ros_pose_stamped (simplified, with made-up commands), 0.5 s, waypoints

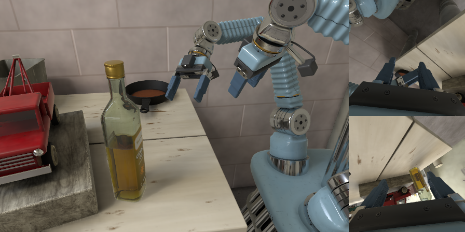R 508 4 863, 36 67 -65, -76 62 21, 94. L 367 103 931, 13 -50 -86, 81 55 -20, 54. Camera 539 636 1132, -1 -88 -47, -100 1 -1
right_pose: {position: {x: 0.5079, y: 0.0037, z: 0.8635}, orientation: {x: -0.349, y: 0.838, z: 0.264, w: 0.327}}
right_gripper: {position: 0.0940}
left_pose: {position: {x: 0.3673, y: 0.1026, z: 0.9309}, orientation: {x: 0.429, y: 0.863, z: -0.201, w: 0.173}}
left_gripper: {position: 0.0540}

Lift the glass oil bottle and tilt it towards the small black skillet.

right_pose: {position: {x: 0.6073, y: 0.1372, z: 0.8814}, orientation: {x: -0.492, y: 0.629, z: 0.379, w: 0.467}}
left_pose: {position: {x: 0.3915, y: 0.0503, z: 1.0040}, orientation: {x: 0.599, y: 0.692, z: -0.240, w: 0.324}}
